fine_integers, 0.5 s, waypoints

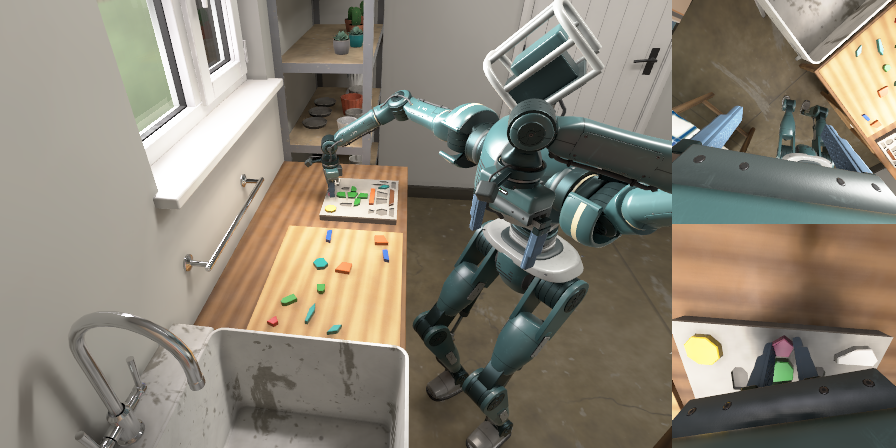R 282 -670 39, -1 0 -100, -29 -96 0, 26. L 381 240 451, 0 0 -100, 0 -100 0, 110. Base. Camera 867 614 887, -35 -74 -58, -90 44 -3
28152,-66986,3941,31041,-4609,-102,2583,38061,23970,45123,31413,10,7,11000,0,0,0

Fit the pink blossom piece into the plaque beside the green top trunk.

28116,-67028,4368,31053,-4606,-107,3583,38073,23938,45130,31417,10,3,11000,0,0,0
